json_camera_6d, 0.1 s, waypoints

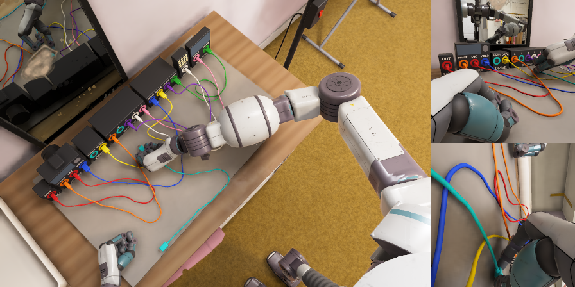R -255 25 1111, -59 -27 76, -66 70 -27, 1, tips 20 43 152, 27 74 156, 9 54 82. L -284 323 1039, 32 -25 91, 60 80 1, 0, tips 47 -78 126, 30 -53 81, 8 -50 80. Base. Camera 1095, 0 -31 -95
{"right": {"position": [-0.255, 0.025, 1.111], "rotation": [0.457, 0.662, 0.595, -0.663, 0.699, -0.268], "gripper": 0.001, "thumb": [0.020, 0.043, 0.152], "index": [0.027, 0.074, 0.156], "middle": [0.009, 0.054, 0.082]}, "left": {"position": [-0.284, 0.323, 1.039], "rotation": [0.736, -0.540, -0.409, 0.596, 0.803, 0.011], "gripper": 0.000, "thumb": [0.047, -0.078, 0.126], "index": [0.030, -0.053, 0.081], "middle": [0.008, -0.050, 0.080]}, "base": [0.000, 0.000, 0.000]}

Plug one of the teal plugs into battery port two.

{"right": {"position": [-0.253, 0.026, 1.112], "rotation": [0.467, 0.660, 0.589, -0.663, 0.702, -0.260], "gripper": 0.000, "thumb": [0.026, 0.064, 0.145], "index": [0.029, 0.049, 0.146], "middle": [0.009, 0.055, 0.080]}, "left": {"position": [-0.284, 0.323, 1.039], "rotation": [0.736, -0.540, -0.409, 0.596, 0.803, 0.011], "gripper": 0.000, "thumb": [0.046, -0.080, 0.126], "index": [0.030, -0.053, 0.081], "middle": [0.007, -0.050, 0.079]}, "base": [0.000, 0.000, 0.000]}
